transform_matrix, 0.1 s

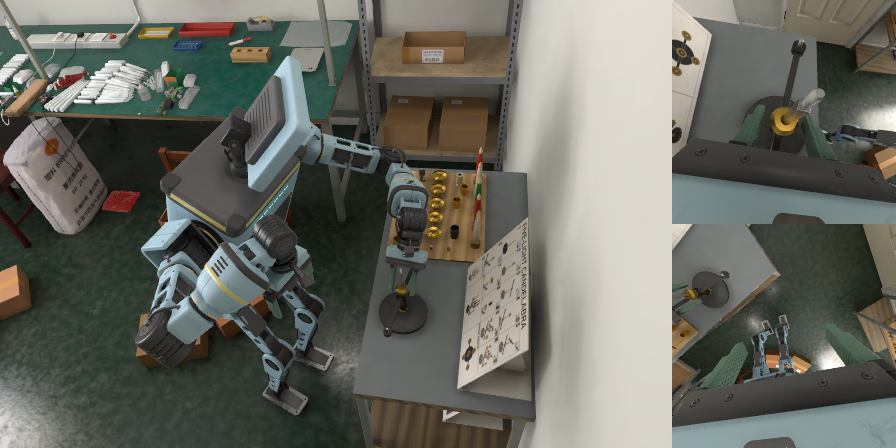R 390 -246 413, 0 0 -100, -10 -99 0, 110. L 519 49 129, 11 -63 -77, -98 -17 1, 52. Base. Camera 950 -772 1445, -41 54 -73, 86 49 -12
right matrix: 0.995 -0.100 0.001 0.390 -0.100 -0.995 0.003 -0.246 0.000 -0.003 -1.000 0.413; gripper: 0.110
left matrix: 0.137 -0.985 0.105 0.519 -0.760 -0.173 -0.626 0.049 0.635 0.006 -0.773 0.129; gripper: 0.052
base: 0.000 0.000 0.000

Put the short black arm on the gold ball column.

right matrix: 0.995 -0.101 0.001 0.390 -0.101 -0.995 0.001 -0.246 0.001 -0.001 -1.000 0.413
left matrix: 0.137 -0.985 0.105 0.518 -0.760 -0.173 -0.626 0.053 0.635 0.006 -0.773 0.133
